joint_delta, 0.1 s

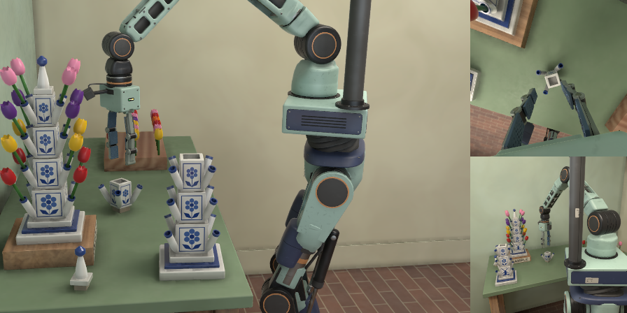R joints -25 47 10 88 -10 47 -17, 501 299 163, -1 0 -100, 83 -55 -1, 61. Torso joints 425. Base. Camera -75 1792 643, 17 -94 -29, -98 -19 3

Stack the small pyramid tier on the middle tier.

R507527496494487477481500
